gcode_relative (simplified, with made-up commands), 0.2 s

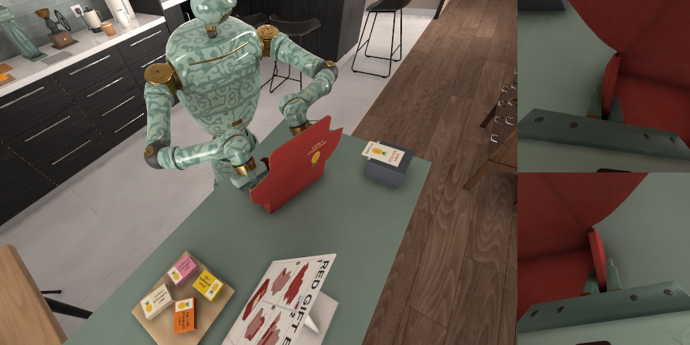R 649 -154 30, 45 5 -89, 9 -100 -1, 9. L 623 79 37, 44 6 -89, 10 -99 -2, 8. Base. Camera 1055 -320 674, -60 26 -76, 52 85 -12

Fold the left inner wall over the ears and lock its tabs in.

T1 G91 G1 X0.0 Y0.0 Z0.0 A0.0 B0.0 C0.0 S7.7
T2 G91 G1 X0.0 Y0.0 Z0.0 A0.0 B0.0 C0.0 S5.1
